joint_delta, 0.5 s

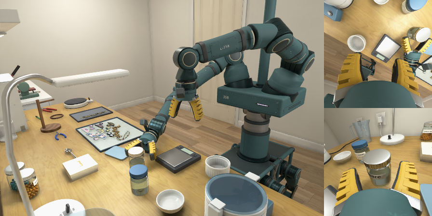R joints 33 108 74 52 52 3 14, 832 -59 57, 85 49 -19, 50 -86 0, 76. L joints 1 65 26 51 -45 76 -128, 715 84 225, 0 0 -100, 42 -91 0, 64. Torso joints 110. Camera 1202 570 487, -59 -74 -32, -78 63 -5

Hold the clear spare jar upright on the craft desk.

R433482422400524563570499 L500500500499500500499499
